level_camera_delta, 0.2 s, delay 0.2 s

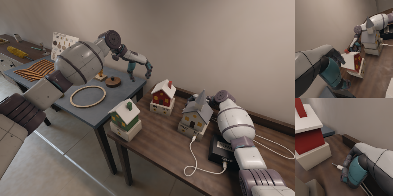R 284 691 698, -54 84 -8, -15 0 99, 0, tips 24 46 133, 27 69 134, 8 55 81. L -38 423 685, 8 99 6, -94 10 -34, 62, tips 21 -16 153, 30 -99 154, 6 -99 154. Base. Camera 701, 0 64 76, 100 0 0

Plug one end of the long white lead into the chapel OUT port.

R530497482500501500500t500501501i500498501m500499512 L500500500t500500500i500500500m500500500 B500500500
